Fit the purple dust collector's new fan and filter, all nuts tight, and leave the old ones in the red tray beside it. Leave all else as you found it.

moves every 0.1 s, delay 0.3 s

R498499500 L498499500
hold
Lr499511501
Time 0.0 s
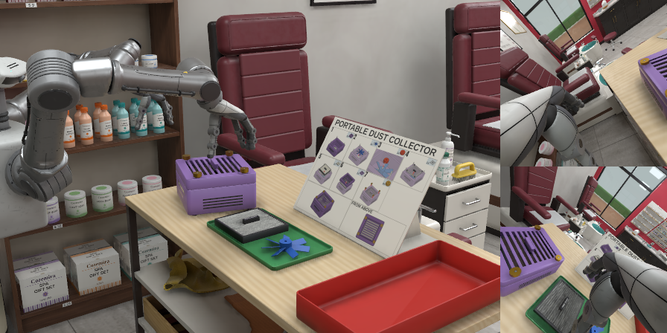C518 R483605624500600500576500565104t509490633i525612635m507613635r489613631e395548556 L418615738500600500424500436104t509510633i525388635m506387635r489387631e337576782

Lr499545493
Li501500500r500563468
Lr501554444
Lr502525449
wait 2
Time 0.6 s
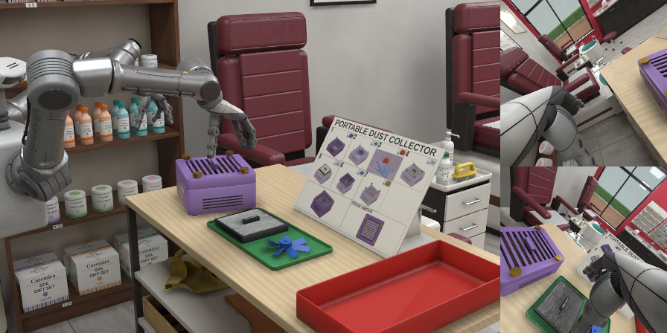C518 R483605624500600500576500565104t509490633i525612635m507613635r489613631e395548556 L418615738500600500424500435104t509510633i525388635m506387635r487443612e337576782

Lr500500498
hold
Rr500489501
Rr499455493
Ri501500500r499437468
Rr500446443
Rr501475449
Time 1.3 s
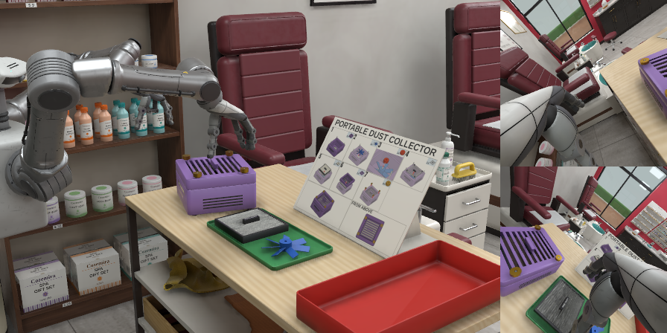C518 R483605624500600500576500565104t509490633i525612635m507613635r489611632e395548556 L418615738500600500424500435104t509510633i526388635m506387635r489456572e337576782

Rr501495472
hold
Rr501500498
R499497500 L499497500
R499491500r500500499e502493501 L499492500e501494500
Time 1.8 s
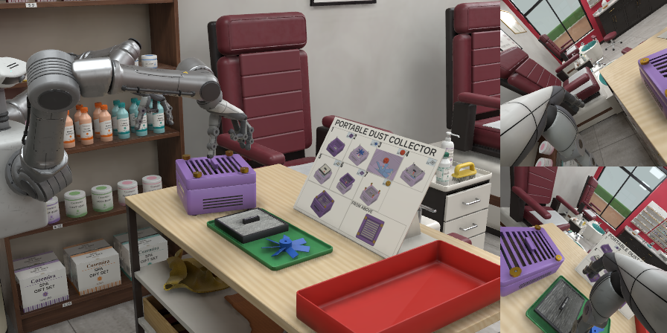C518 R483605624500600500576500565104t509490633i526612635m507613635r489543574e395548556 L418615738500600500424500435104t509510633i526388635m506387635r489456572e337576782

R498484500e502485501 L499485500e501486500
R498478500e502480501 L498479500e501480500
R498474500e502479501 L498474500e501478499
R498474500e502478501 L498474500e501478499
R498475500e502478501 L499475500e501478500
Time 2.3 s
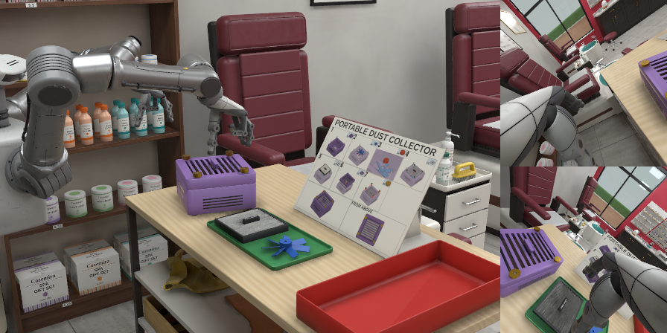C518 R483602624500600500576500565104t509490633i526612635m507613635r489543571e395545557 L419612738500600500424500436104t509510633i526388635m506387635r489456572e337573782

R498477500e502478501 L499478500e501479500
R499477500e502478501 L499477500e501479500
R499478500e503479501 L498478500e501480500
R498477500e502479501 L498477500e501480500
R498477500e502479501 L498478500e501480500
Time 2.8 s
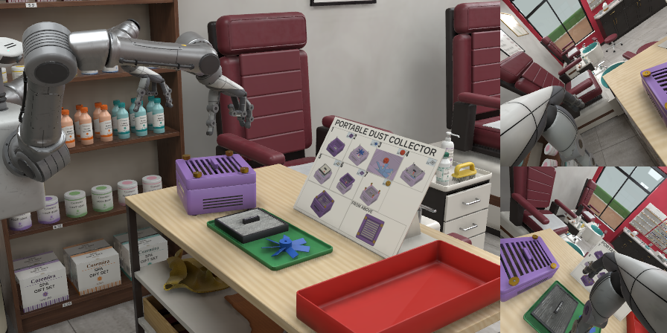C518 R483589624500600500576500565104t509490633i526612635m507613635r489543571e395533557 L418599738500600500424500435104t509510633i526388635m506387635r489456572e337561782

R498478500e502479501 L498478500e501480500
R498479500e503480501 L499479500e501480500
R498481500e503480500 L499482500e501481500
R498486500e504482500 L498487500e501484501
R498493500 L498493500
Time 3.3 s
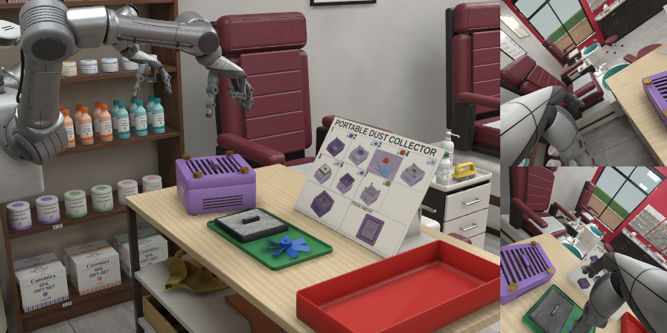C518 R483577624500600500576500565104t509490633i526612635m507613635r489543571e394522557 L418587738500600500424500435104t509510633i526388635m506387635r489456572e337549782

hold
R499499500
hold
hold
R495502502500495499500t500503501i500498501m500499500 L498500502500498500500t500497501i500502501m500501500
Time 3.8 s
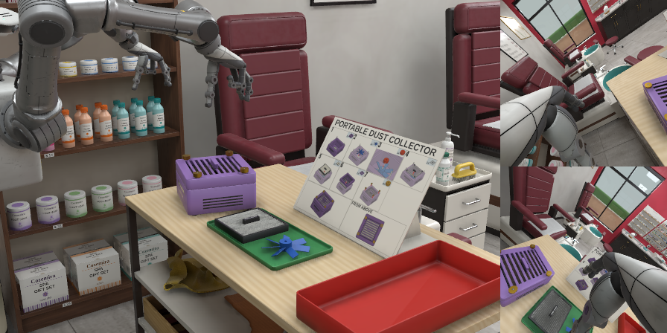C518 R483572624500600500576500565104t509490633i526612635m507613635r489543571e395515556 L418582738500600500424500435104t509510633i526388635m506387635r489456572e337543782

R492507504500488499500t501507501i500495501m500495500 L498502505500496500500t501493501i500505501m500505500
R488513506500480500500t502510501i500491501m500492500 L498506508500492499500t502490501i500509501m500508500
R484518509500472500500t502511500i500492499m500490500 L498508511500488499500t502489500i500509500m500510500
R478524514500461500500t501509499i500497498m500489500 L497511515500485500500t501491499m500511500
R474528518500453501500t501509500m500489500 L496513518500483500500t501491500m500511500
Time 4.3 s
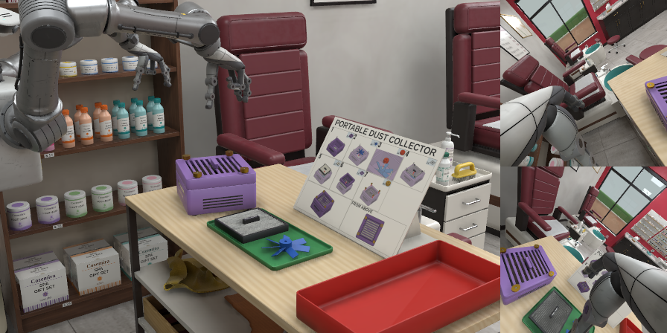C518 R482573625501600500571500571101t509493634i526609636m507611635r489543571e396517554 L418582739500600500425500433101t509507634i526391636m506389635r489456572e337543782

R473529521499449501500t501509500i500497499m500489500 L497514519501482500500t501491500i500502498m500511500e504498497
R472527522500448501500t502510500i500493500m500489500 L497514519501482500500t502490500i500506499m500511500e503492495
R472524522500449501500t502510500i500490500m500489500 L497513518500482500500t502490500i500509500m500511500e503489493
R472521522500449501500t502510500i500489500m500489500 L496513518500481500500t502490500i500510500m500511500e503490493
R473520522499448501500t501509500i500489500m500489500 L496513519500481500500t501491500i500511500m500511500e505491492
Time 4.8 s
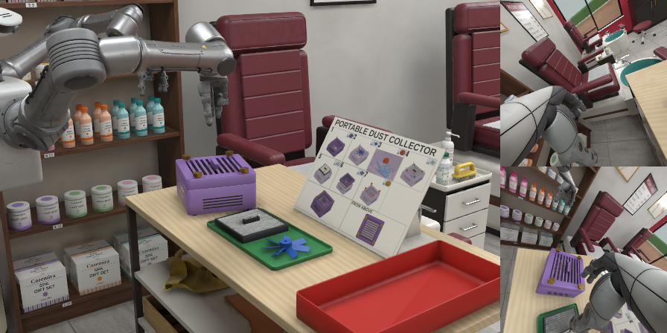C518 R471587633501600500506500600073t512508634i525600635m506594635r489543571e414538546 L418589747501600500447500415072t512492634i526401636m506406635r489456572e337544782

R474519524499448500500t501509500i500489500m500490500e556561549 L496513519500482500500t501491500i500511500m500510500e506493493
R473516526499449500500t501507500i500489500m500495500 L497513519500482500500t501493500i500511500m500505500e508498494
R472513526499449500500t500502500i500495500m500497500 L496513518500482500500t500498500i500510500m500503500e509500494
R473512526499449500500t500502500i500495500e533522564 L496513519501481500500t500498500i500505500e509498493
R474512527499448500500t500503499m500497499e524498561 L496513519501481500500t500498499m500503499r500500499e510497492
